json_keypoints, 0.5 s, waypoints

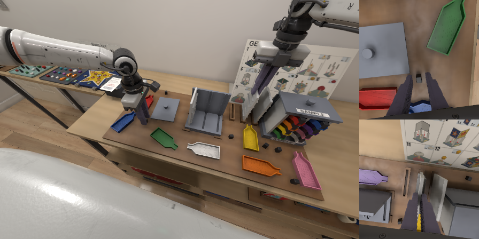R 612 -151 958, 0 0 -100, 3 -100 0, 7. L 424 278 837, 0 0 -100, -99 -15 0, 30. Base. Camera 143 23 1261, 60 19 -78, 31 -95 0
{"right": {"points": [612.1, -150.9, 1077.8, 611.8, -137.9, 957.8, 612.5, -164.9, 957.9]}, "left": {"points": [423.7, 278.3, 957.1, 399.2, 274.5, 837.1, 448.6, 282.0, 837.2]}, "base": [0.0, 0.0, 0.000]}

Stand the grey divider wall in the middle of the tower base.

{"right": {"points": [455.7, -84.1, 1153.3, 455.2, -74.0, 1033.3, 455.8, -94.0, 1033.3]}, "left": {"points": [423.4, 278.3, 957.3, 399.0, 274.5, 837.3, 448.3, 282.1, 837.4]}}
